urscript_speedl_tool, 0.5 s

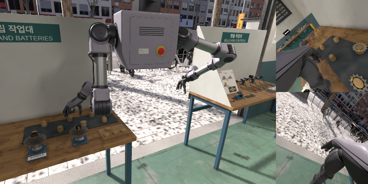R 398 464 1411, 0 100 0, -32 0 95, 96, tips 15 -12 123, 26 105 124, 5 106 125, -16 106 122, -40 102 103. L -423 532 1028, -2 100 1, 95 2 31, 67, tips 15 -6 125, 24 -88 125, 5 -88 126, -11 -40 66, -27 -38 60. Base. Camera 666, 1 33 94, 100 -3 0

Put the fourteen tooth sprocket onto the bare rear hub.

speedl(in_tool([0.000, 0.000, 0.000, 0.00, 0.00, 0.00]), a=5) # right
rq_move(0) # right
set_thumb([0.000, 0.000, 0.000]) # right
set_index([0.000, 0.000, 0.000]) # right
set_middle([0.000, 0.000, 0.000]) # right
set_ring([0.000, 0.000, 0.000]) # right
set_little([0.000, 0.000, 0.000]) # right
speedl(in_tool([0.213, -0.055, 0.010, 0.01, -0.02, 0.03]), a=5) # left
rq_move(76) # left
set_thumb([0.000, 0.000, 0.000]) # left
set_index([0.000, 0.000, 0.000]) # left
set_middle([0.000, 0.000, -0.002]) # left
set_ring([0.000, 0.000, 0.000]) # left
set_little([0.000, 0.000, 0.000]) # left
set_base([0.000, 0.000, 0.000])
